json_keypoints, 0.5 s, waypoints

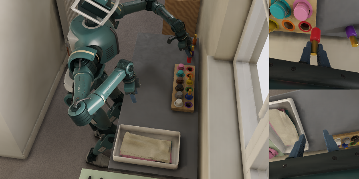R 303 -263 202, 21 2 -98, -9 100 0, 46. L 558 210 113, 46 -6 -88, 14 99 1, 16. Base. Camera 491 -1268 1399, -12 65 -75, 98 19 0
{"right": {"points": [277.8, -265.4, 319.7, 305.6, -296.1, 202.3, 299.8, -230.4, 202.3]}, "left": {"points": [502.4, 217.4, 219.4, 560.5, 228.1, 113.4, 555.4, 192.2, 113.2]}, "base": [0.0, 0.0, 0.000]}

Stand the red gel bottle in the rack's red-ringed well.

{"right": {"points": [278.0, -265.4, 319.6, 305.8, -296.0, 202.2, 300.0, -230.3, 202.2]}, "left": {"points": [513.2, 179.5, 205.8, 570.2, 181.1, 99.8, 566.9, 161.2, 99.6]}, "base": [0.1, -0.2, 0.000]}
